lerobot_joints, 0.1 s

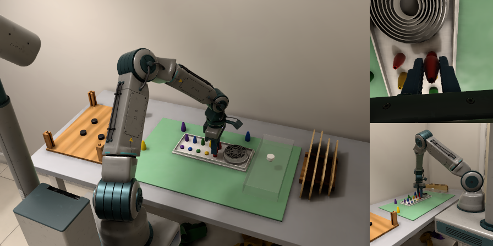R joints -19 44 -40 103 38 48 47, 566 -87 52, -1 0 -100, -100 -6 0, 22. Torso joints 530. Base. Camera -516 -505 1026, 72 36 -59, 42 -90 -4
{"j1.pos": -19.1, "j2.pos": 44.4, "j3.pos": -40.0, "j4.pos": 102.6, "j5.pos": 37.8, "j6.pos": 47.6, "j7.pos": 47.0, "grip.pos": 20, "t1.pos": 529.8, "forward.pos": 0.0, "left.pos": 0.0, "turn_left.pos": 0.0}

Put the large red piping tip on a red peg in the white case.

{"j1.pos": -18.8, "j2.pos": 45.0, "j3.pos": -39.5, "j4.pos": 102.6, "j5.pos": 38.3, "j6.pos": 47.1, "j7.pos": 46.7, "grip.pos": 0, "t1.pos": 529.7, "forward.pos": 0.0, "left.pos": 0.0, "turn_left.pos": 0.0}
